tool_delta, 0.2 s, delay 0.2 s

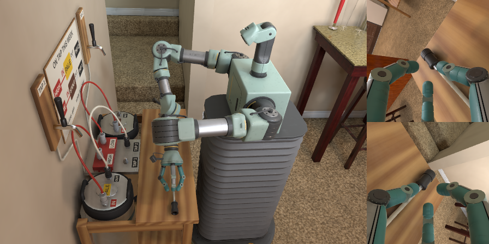R -35 975 1305, -4 62 79, 86 -37 34, 31, tips 0 -24 147, 20 12 147, -20 12 147. L -3 974 779, 7 61 -79, -91 37 21, 32, tips 0 24 147, 21 -12 147, -21 -12 147. Base. Camera 1045, 3 63 78, 100 -4 0

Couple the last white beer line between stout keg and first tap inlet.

R488497521499506495501t500499500i500500500m500500500 L485501519501506505499t500501500i500500499m500500500 B500500500
